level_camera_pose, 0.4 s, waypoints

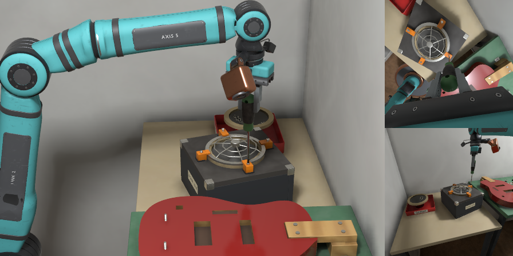R 132 719 1462, 0 100 0, 90 0 -45, 31. Base. Camera 1814, -1 47 88, 100 2 0
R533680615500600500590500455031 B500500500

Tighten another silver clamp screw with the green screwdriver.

R533680615500600500594500466022
